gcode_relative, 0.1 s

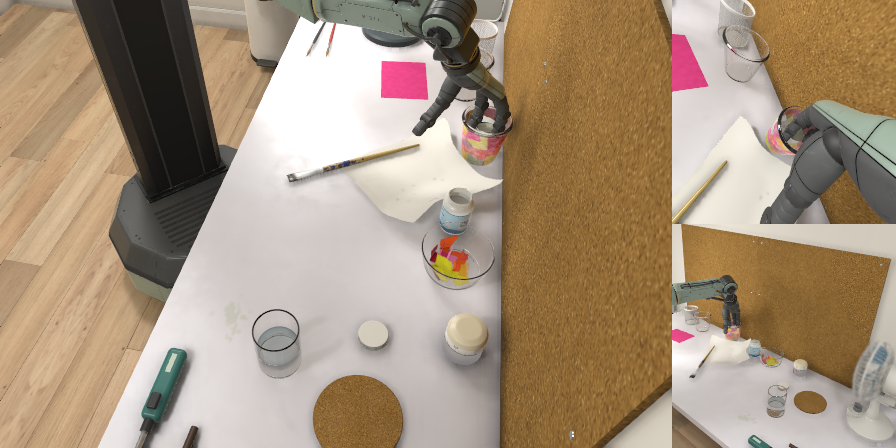R 670 363 93, 1 -21 -98, 14 97 -21, 115, tips 17 -37 136, 27 103 150, 2 152 145, -16 125 145. Camera 1231 -294 786, -53 36 -77, 55 83 1

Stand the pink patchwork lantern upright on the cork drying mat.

G91 G1 X-0.3 Y0.3 Z-7.5
